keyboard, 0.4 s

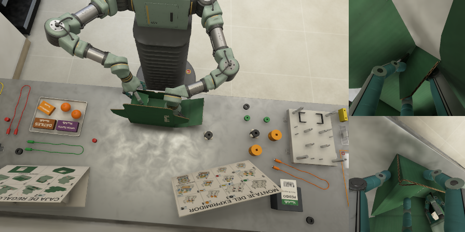R -169 1083 453, 26 94 -24, 96 -28 -5, 74, tips 0 -44 146, 39 22 146, -40 24 146. L 9 1128 343, -2 99 -16, -24 -16 -96, 0, tips 0 6 146, 8 -4 144, -5 -2 145. Base. Camera 1149, 2 95 30, 100 -2 0

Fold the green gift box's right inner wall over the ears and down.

R> a3 f19 w6 i6 q3 j4 x62 thumb 0 26 -8 index -31 -18 -13 middle 30 -18 -12 L> z25
